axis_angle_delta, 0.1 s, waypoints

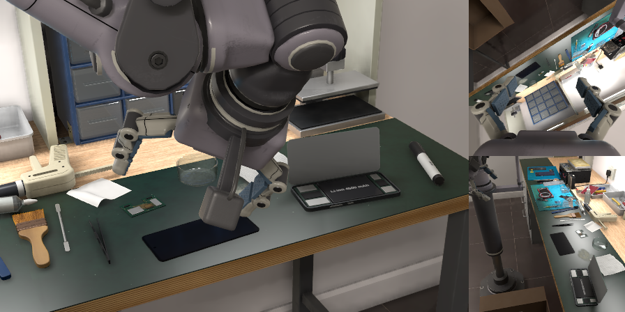R 281 91 243, -15 62 -77, -85 32 42, 106. Camera 93 -441 549, 37 82 -44, 91 -42 -2

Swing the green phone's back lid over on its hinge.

position: 2.8 2.9 -0.8; rotation: 0.03 -0.97 0.23 12.5; gripper: 3.1
